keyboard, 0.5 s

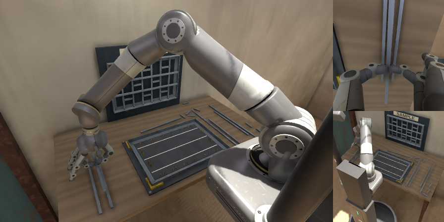R -285 614 532, -7 100 -4, -86 -8 -50, 3, tips 0 -15 156, 30 96 176, 0 11 159, -30 96 176. Base. Camera 680, 2 53 85, 100 -3 0

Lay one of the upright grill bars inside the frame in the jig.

> d119 r1 w59 k1 j1 x3
